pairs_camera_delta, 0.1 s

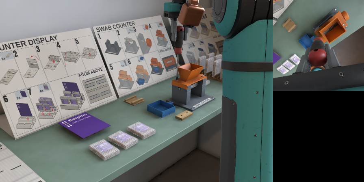R 154 -193 1096, 0 92 38, 95 -12 30, 31. Camera 500, 0 -92 -39

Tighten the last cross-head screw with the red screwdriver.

position x=+0 y=-3 z=-1 rotation rx=+0.0 ry=-16.6 rz=-6.9 grip=-10
